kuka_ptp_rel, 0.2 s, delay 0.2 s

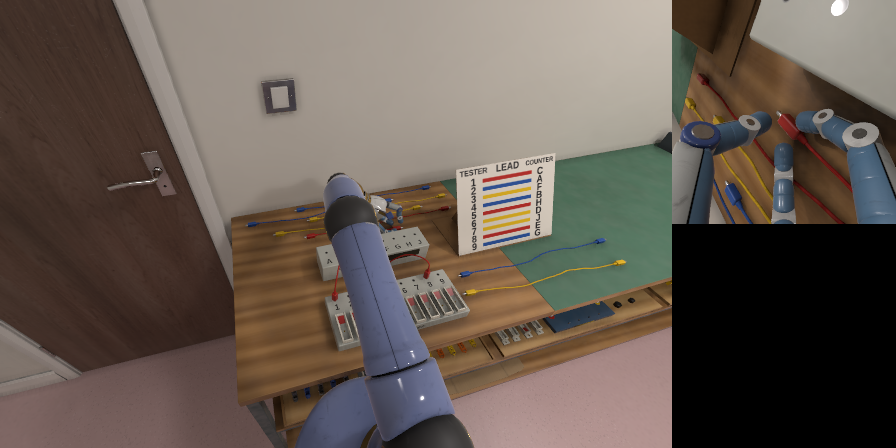R joints -3 67 -17 57 -34 64 -72, 651 -238 829, -8 -72 -69, 7 69 -72, 26, tips 0 -21 146, 18 10 147, -18 10 146. Torso joints 480. Base. Head -15 44. Camera 19 130 1509, 70 -19 -69, -26 -97 0

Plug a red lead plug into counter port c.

PTP_REL {A1 0.00, A2 0.06, A3 0.00, A4 -0.01, A5 0.00, A6 -0.03, A7 0.03}
GRIP(24.5)
SET_index({index_x -1.6, index_y -0.9, index_z -0.1})
SET_middle({middle_x 1.2, middle_y -0.3, middle_z -0.5})
